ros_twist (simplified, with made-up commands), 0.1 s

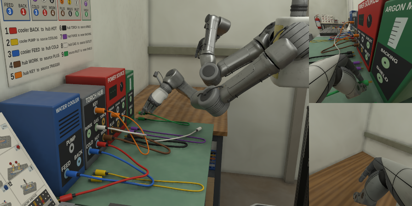R 504 -443 292, 37 21 -91, 43 -90 -3, 18, tips 15 27 134, 16 75 136, 7 47 80, -11 43 71. L 720 24 62, 59 -2 -80, 1 -100 3, 0, tips 17 -40 134, 17 -64 135, 7 -48 68, -11 -46 60. Base. Camera 330 1410 507, 22 -94 -27, -97 -23 0

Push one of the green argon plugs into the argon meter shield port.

right_twist: {linear: {x: 0.000, y: 0.000, z: 0.000}, angular: {x: 0.00, y: 0.00, z: 0.00}}
right_gripper: {position: 0.018}
right_thumb: {thumb_x: 0.000, thumb_y: 0.000, thumb_z: 0.000}
right_index: {index_x: 0.000, index_y: 0.000, index_z: 0.000}
right_middle: {middle_x: 0.000, middle_y: 0.000, middle_z: 0.000}
right_ring: {ring_x: 0.000, ring_y: 0.000, ring_z: 0.000}
left_twist: {linear: {x: 0.050, y: 0.004, z: 0.009}, angular: {x: 0.03, y: 0.05, z: -0.01}}
left_gripper: {position: 0.000}
left_thumb: {thumb_x: 0.000, thumb_y: 0.000, thumb_z: 0.000}
left_index: {index_x: 0.000, index_y: 0.000, index_z: 0.000}
left_middle: {middle_x: 0.000, middle_y: 0.000, middle_z: 0.000}
left_ring: {ring_x: 0.000, ring_y: 0.000, ring_z: 0.000}
cmd_vel: {linear: {x: 0.000, y: 0.000}, angular: {z: 0.00}}
